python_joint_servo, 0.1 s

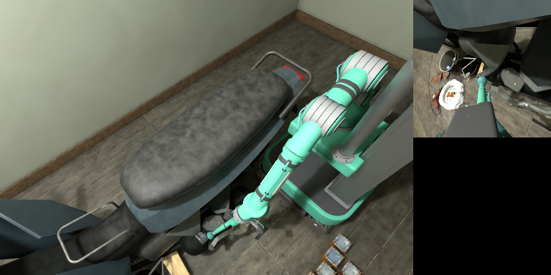R joints -94 38 53 51 -86 19 136, 93 759 415, 24 57 -79, 53 -75 -38, 40. Torso joints 271. Camera -103 857 1538, 45 -31 -84, -64 -76 -6
arm.servo_j([-1.639, 0.665, 0.924, 0.895, -1.499, 0.328, 2.376])
arm.gripper.move(0.040)
torso.move(0.271)

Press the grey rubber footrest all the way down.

arm.servo_j([-1.605, 0.754, 0.775, 0.944, -1.400, 0.340, 2.232])
